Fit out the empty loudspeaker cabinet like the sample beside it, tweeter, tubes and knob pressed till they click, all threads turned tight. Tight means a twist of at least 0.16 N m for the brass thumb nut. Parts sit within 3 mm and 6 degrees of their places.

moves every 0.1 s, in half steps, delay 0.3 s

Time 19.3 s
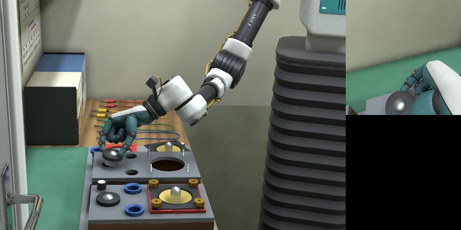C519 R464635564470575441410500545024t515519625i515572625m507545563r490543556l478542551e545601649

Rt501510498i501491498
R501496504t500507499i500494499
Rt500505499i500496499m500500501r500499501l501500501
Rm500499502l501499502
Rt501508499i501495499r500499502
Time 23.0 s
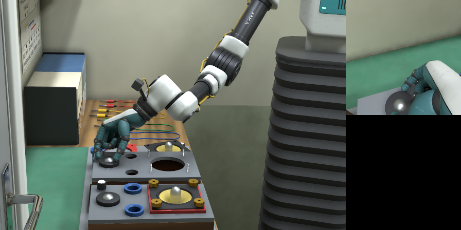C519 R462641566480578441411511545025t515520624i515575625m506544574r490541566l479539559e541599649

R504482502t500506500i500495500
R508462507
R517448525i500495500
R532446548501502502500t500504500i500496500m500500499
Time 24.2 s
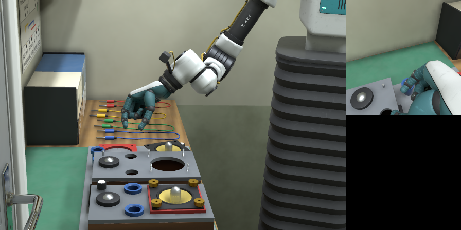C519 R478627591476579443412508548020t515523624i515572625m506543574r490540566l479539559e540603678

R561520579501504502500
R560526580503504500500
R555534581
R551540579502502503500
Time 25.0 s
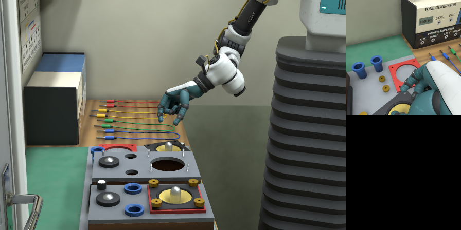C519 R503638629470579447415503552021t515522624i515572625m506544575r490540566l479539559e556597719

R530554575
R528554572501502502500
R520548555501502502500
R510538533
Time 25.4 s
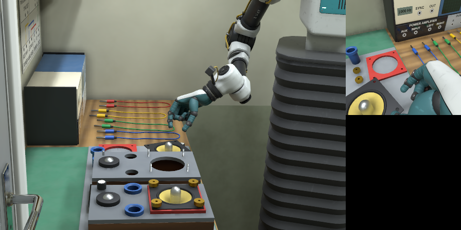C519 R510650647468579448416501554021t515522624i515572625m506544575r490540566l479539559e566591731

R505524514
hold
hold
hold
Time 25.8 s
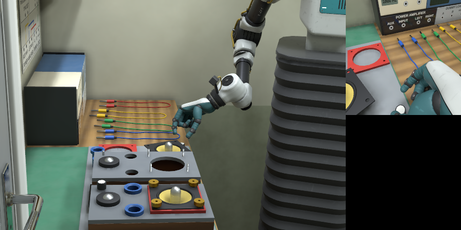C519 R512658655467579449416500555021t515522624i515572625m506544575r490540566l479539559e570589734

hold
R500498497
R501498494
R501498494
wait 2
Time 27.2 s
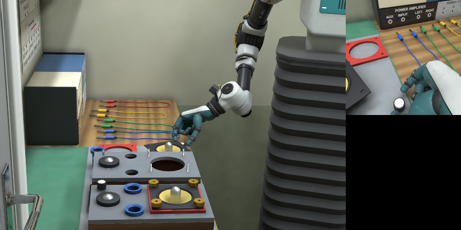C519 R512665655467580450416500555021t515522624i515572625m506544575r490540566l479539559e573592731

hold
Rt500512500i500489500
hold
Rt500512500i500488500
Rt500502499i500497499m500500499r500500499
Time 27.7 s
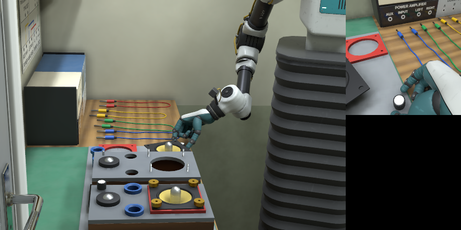C519 R512667655467580450416500555021t515522624i515572625m506544575r490540566l479539559e573593730

Rt501505498i501494498m500500498r500500498l500500499
Rt501510496i502490496m500500497r500500497l500500497
Rm500500497r500500497l501500497
Rt500511497i501490497m500500497r500500497
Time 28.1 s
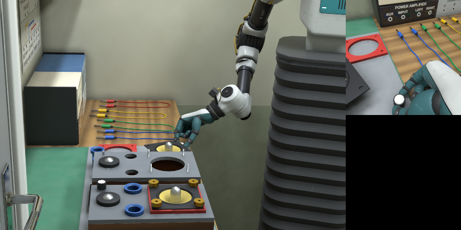C519 R512667655467580450416500555008t515530625i515563626m506544574r490540566l479539559e573593730

Rm500500497r500500497l501501498
Rm500500497r500500497l500500498
Rt501510497m500500497r500500497l500500498
R500486497m500500497r500500497l500500498
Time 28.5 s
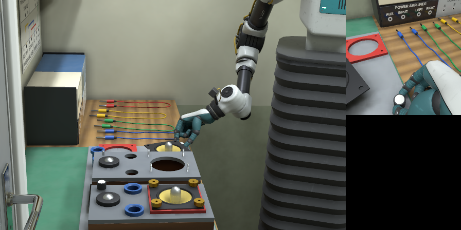C519 R512667655467580450416500555006t515532624i515562625m506544570r490540562l479539556e573593730

R499464496
R495440491m500500497r500501497l500501498
R490418480
R480408467
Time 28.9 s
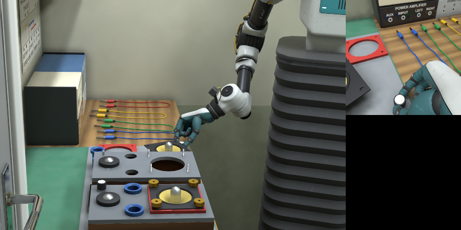C519 R512664655467580450416500555006t515532624i515562625m506544567r490540559l479540553e573592732

R468410452m500501498r499501499l500501499
R457424437
R448438426
R442448418m500500499r500502499
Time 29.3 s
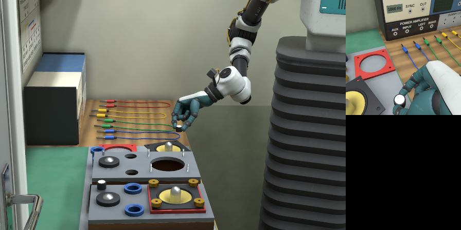C519 R508646649467580450416500555006t515532624i515562625m506544564r490541557l479541552e562588733

R440458415
R438468414
R437474412500498500500
R437480412
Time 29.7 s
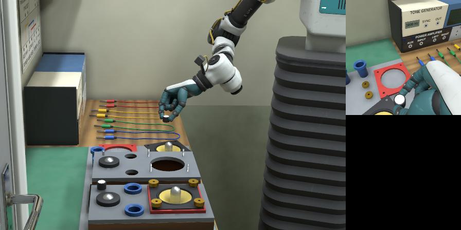C519 R496636632467580450416500555007t515532624i515562625m506545563r490543556l478541551e545591721

R437484412
R436490411
R436492411
R437494412
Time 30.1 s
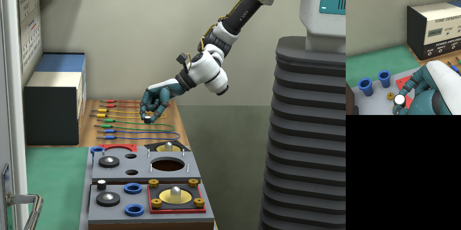C519 R484632616468580450416500554007t515532624i515562625m506545563r490543556l478541551e539596707

R439498411
R438504414
R442512418
R453520433
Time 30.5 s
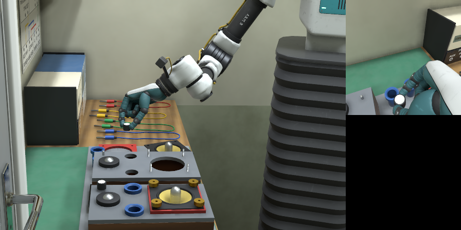C519 R468631595468580450416500554007t515532624i515562625m506545563r490543556l478541551e538602678

R471524456500498503500
R488518481
R498508497498500501500
R501498502
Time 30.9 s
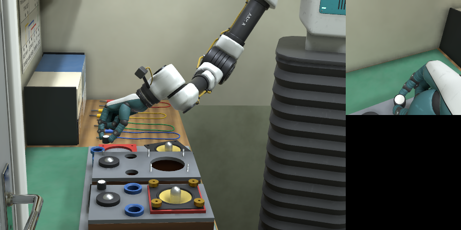C519 R458635580468580450415500553007t515532624i515562625m506545563r490543556l478541551e539601659

hold
hold
hold
hold
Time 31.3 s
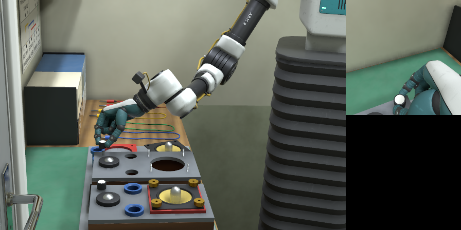C519 R457636579468580449415500553007t515532624i515562625m506545563r490543556l478541551e539601658

R504496505
hold
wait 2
R504500499502500506500
R506502498505500509500
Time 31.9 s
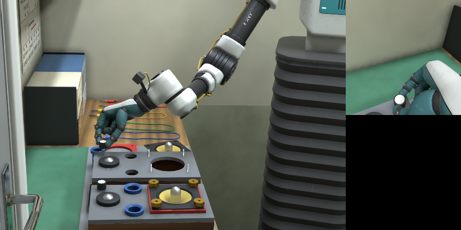C519 R457637580468580449415500553007t515532624i515562625m506545563r490543556l478541551e539601658

R506508498
R504512499
R503516500
R501514502
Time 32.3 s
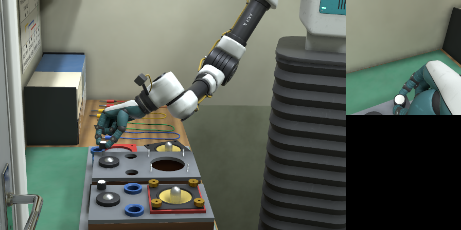C519 R458637580465579451416496553007t515532624i515562625m506545563r490543556l478541551e541602657

R501506502
hold
R503496500
hold
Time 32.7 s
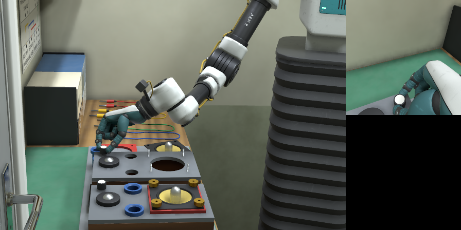C519 R458641580465579451416496553007t515532624i515562625m506545563r490543556l478541551e542602657

Rt502507498i501492498
Rt500502499i500497499
Rt500499500i500501500
Rt499497500i500503500
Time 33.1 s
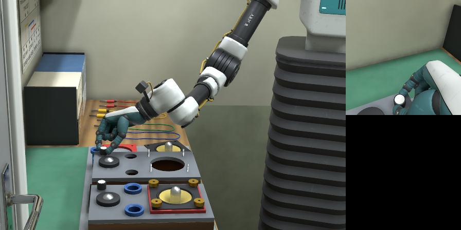C519 R458641580465579451416496553007t515532624i515563625m506545563r490543556l478541551e542602657

Rt500495500i500505500
hold
Ri500503500m500499503r500498502l500499502
Rt500498500i500502500m500499506r500499504l501497503
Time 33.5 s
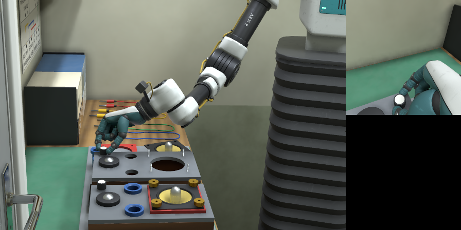C519 R458641580465579451416496553010t515529624i515565625m506545563r490543556l478541551e542602657

R503494500t500493500i500506500m500500507r500498507l500498505
R502476503t500485500i500514500m500500506l500499503
R499460511m500500502r500500504l500500502
R492458539498502501500m500499504r500500502l501500502
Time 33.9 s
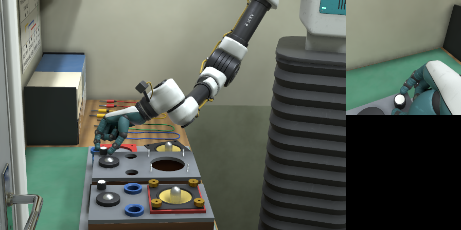C519 R458641580465579451416496553016t515525624i515569625m506544567r490542559l479539553e542602657

R486466567496502501500t500496500i500503500r500500502
R482482585494502499500m500500503
R481496593494502499500r500500502l500500502
R481512593r500499501
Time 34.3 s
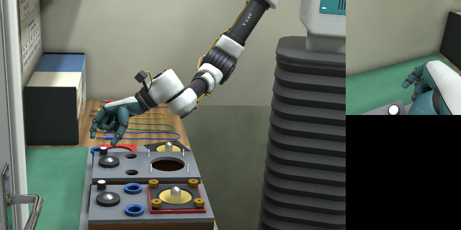C519 R456635585464579450416496554036t515511624i515582625m506543572r490541564l479539557e539601661

R482524587497502500500r500499501
R485544569494504499500l500500501
R490558549
R497554525497502500500
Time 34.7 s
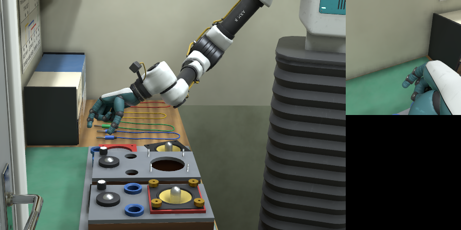C519 R451636606463577448417498555038t515510624i515583625m506543574r490540566l479539559e529595688

R502540509
R502520499
R502504499
hold
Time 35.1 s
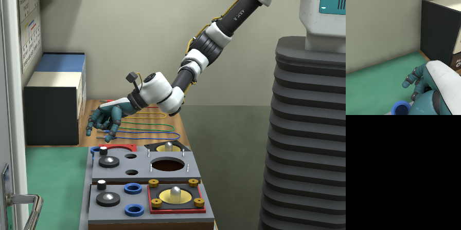C519 R449647613463576446418500557038t515510624i515583625m506544574r490540566l478539560e531596691

hold
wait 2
R500496497
hold
R502496499
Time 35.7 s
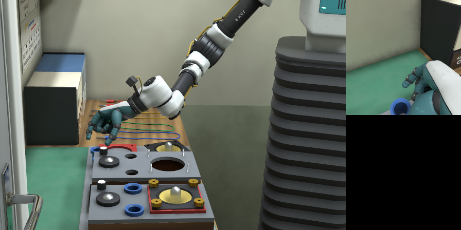C519 R449648613463576446418500557038t515510624i515583625m506544574r490540566l478539560e532596690

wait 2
R502510499
R502524499
R503528500
R503524500
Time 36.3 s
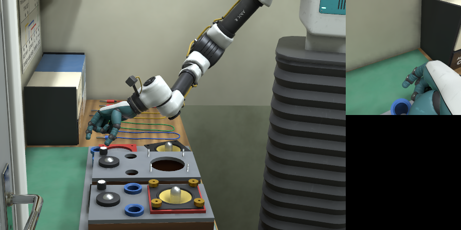C519 R449648613463576446418500557038t515510624i515583625m506544574r490540566l478539560e532596690

R502516499
R503510498
R503504498
R503500500
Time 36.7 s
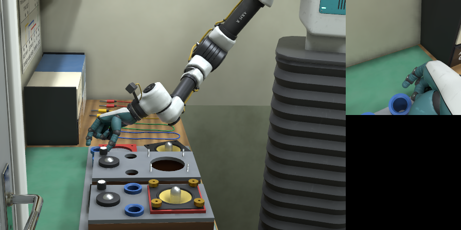C519 R449654613463576446418500557038t515510624i515583625m506544574r490540566l478539560e534599687

hold
Rt500507500i500494500
Rt500513500i500488500
Ri500488500
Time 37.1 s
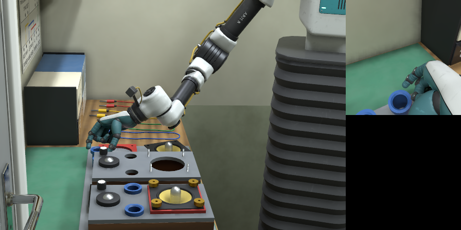C519 R449656613463576446418500557038t515510624i515583625m506544574r490540566l478539560e535599686

Rt500510500i500489500
Rt500499500i500498500
Rt501504499i501493498m500500499r500500499l501500499
Rt501511498i502487497m500500497r500500497l501500497
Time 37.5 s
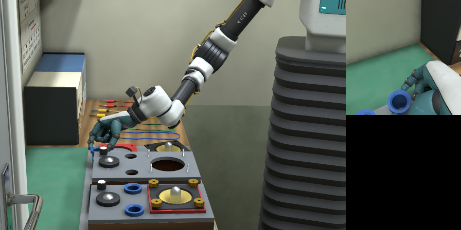C519 R449656613463576446418500557024t515520624i515573626m506544574r490540566l478539560e535599686

Rt501515497i502486496
Rt501517497i501485497m500500497r500500497
Rm500500497r500500497l501500497
Rm500500497
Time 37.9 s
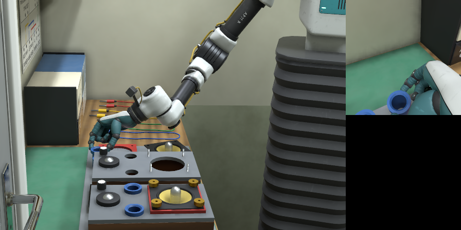C519 R449656613463576446418500557023t515519624i515571625m506544572r490540564l479539558e535599686

Ri502485497m500500497r500500497
Rm500500497r500500497l500500498
R502494499
R502474499m500500497r500501497l500501498
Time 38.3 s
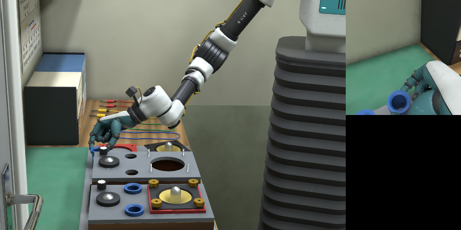C519 R449656613463576446418500557022t515520624i514571625m507544568r490540561l480539554e535599686

R503452498500502500500
R507426492500506500500
R513408485500510500500m500501498r499501499l500501499
R524402469500510500500
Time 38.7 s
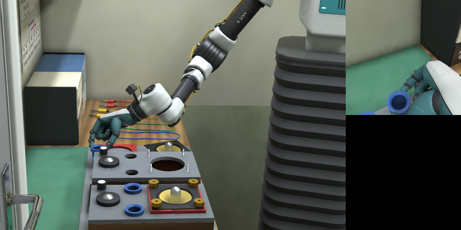C519 R449651613463576446418500557022t515520624i514571625m507544565r491541557l479540552e533598688

R536408455500512500500
R549424439500512500500r500502499l500501499
R559442426500512500500
R565462417501512502500
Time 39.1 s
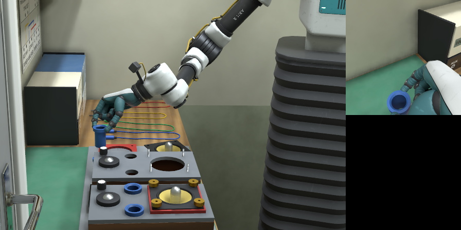C519 R454633608459576449423500563023t515520624i514571625m507545563r490541557l479541551e529595688

R566480416501512502500
R568498417500510500500
R559510426500510500500
R541520448
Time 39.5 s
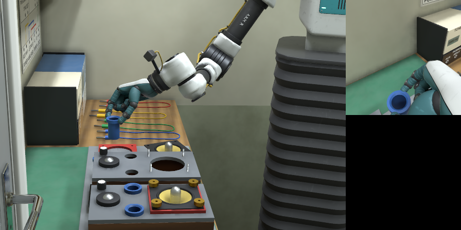C519 R467624591454576454429500570023t515520624i514571625m507545563r490543556l478542551e542604666

R524526472500504500500
R509518493
hold
hold
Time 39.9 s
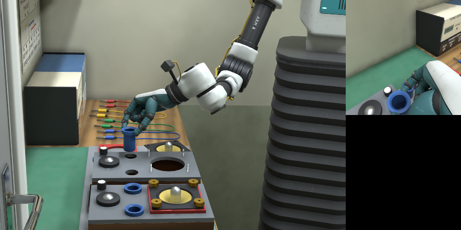C519 R476628580452576456432499574023t515520624i514571625m507545563r490543556l478542551e551606653

hold
R503496500
hold
R503500500498500501500t500516497i503485496
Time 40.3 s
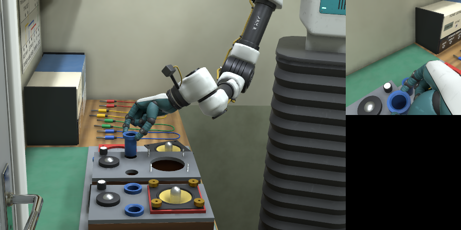C519 R476629580452576457433500574023t515520624i514571625m507545563r490543556l478542551e553606652

R502506503
R504510505498500501500
R504512502
R504518502
R503528500
R501534502
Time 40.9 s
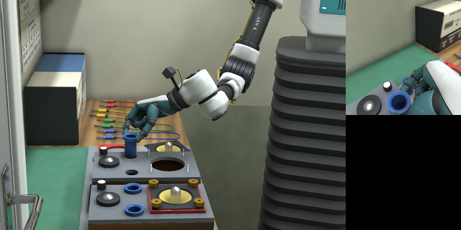C519 R476631580451575456433500574023t514520624i516571625m507545563r490543556l478542551e554606653

R501534502
R503528500
R503522500
R503512500
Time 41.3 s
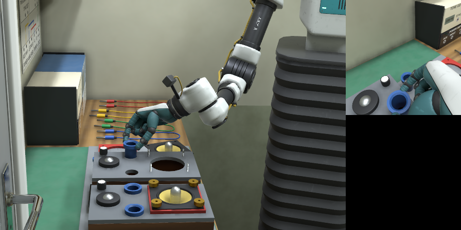C519 R476638580451575456433500574023t514520624i516571625m507545563r490543556l478542551e555607653

Rt503516497
hold
hold
Rt500508499i500493499
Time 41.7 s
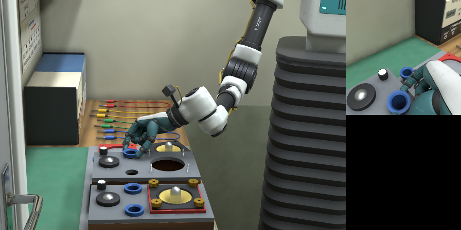C519 R476642580451575456433500574023t514520624i516571625m507545563r490543556l478542551e555607653

Rt499500500i500500501
Rt499498500i500502500
Rt499496500i501503500
Rt499492500i500507499m500499503r500499502l500499501
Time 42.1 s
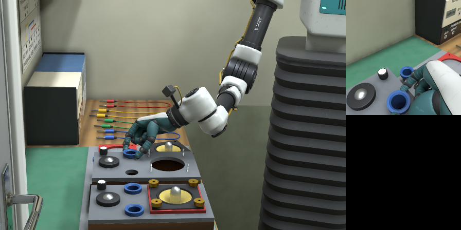C519 R476643580451575456433500574023t515520624i516571625m507545563r490543556l478542551e555607653

Rt500492500i500508500m500499506r500497503l500498505
Rt500493500i499506500m500500507r500498506l500499504
Ri499502500m500500506r500499504l501498504
R500486503i499502500m500500506l501499504
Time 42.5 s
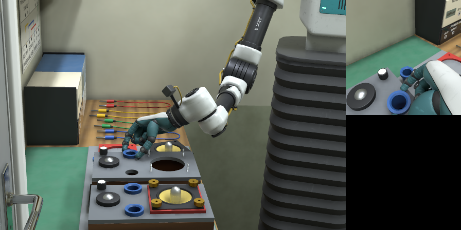C519 R476643580451575456433500574031t515515624i516577625m507544564r490542557l478541551e555607653

R496466505t500498500i500502500r500500502l501499504
R479458519500496500500t500501500r500500502l500501503
R452466540500490500500r500500502l500500502
R430486557498488501500r500500502
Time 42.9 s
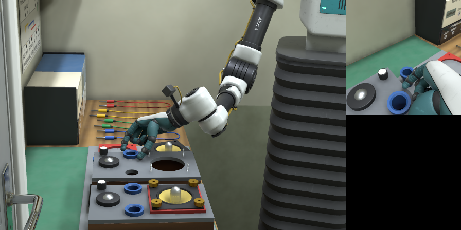C519 R476642580451575456433500574038t515510624i515581625m507544571r490541561l479539556e555607653

R422500563498486501500r500500502
R428520558498486501500r500500502
R443540547500488503500
R463550534501490502500
